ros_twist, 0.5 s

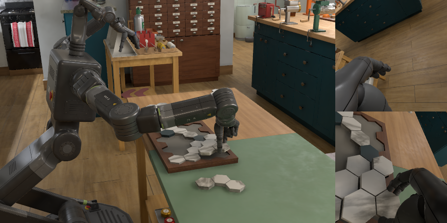R 439 -559 52, -2 3 -100, 60 80 1, 46, tips 15 17 124, 24 78 126, 6 78 125, -10 42 56, -22 41 51. L 439 482 213, 0 -1 -100, -96 -26 0, 96, tips 15 12 123, 21 -106 124, 4 -106 125, -13 -107 122, -28 -104 102. Base. Camera -190 -1654 640, 35 87 -34, 93 -38 -3

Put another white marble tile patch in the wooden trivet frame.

right_twist: {linear: {x: -0.001, y: -0.001, z: -0.008}, angular: {x: 0.01, y: 0.01, z: -0.02}}
right_gripper: {position: 0.031}
right_thumb: {thumb_x: 0.000, thumb_y: 0.000, thumb_z: 0.000}
right_index: {index_x: 0.000, index_y: 0.000, index_z: 0.000}
right_middle: {middle_x: 0.000, middle_y: 0.000, middle_z: 0.000}
right_ring: {ring_x: 0.000, ring_y: 0.000, ring_z: 0.000}
right_little: {little_x: 0.000, little_y: 0.000, little_z: 0.000}
left_twist: {linear: {x: 0.000, y: 0.000, z: 0.000}, angular: {x: 0.00, y: 0.00, z: 0.00}}
left_gripper: {position: 0.096}
left_thumb: {thumb_x: 0.000, thumb_y: 0.000, thumb_z: 0.000}
left_index: {index_x: 0.000, index_y: 0.000, index_z: 0.000}
left_middle: {middle_x: 0.000, middle_y: 0.000, middle_z: 0.000}
left_ring: {ring_x: 0.000, ring_y: 0.000, ring_z: 0.000}
left_little: {little_x: 0.000, little_y: 0.000, little_z: 0.000}
cmd_vel: {linear: {x: 0.000, y: 0.000}, angular: {z: 0.000}}
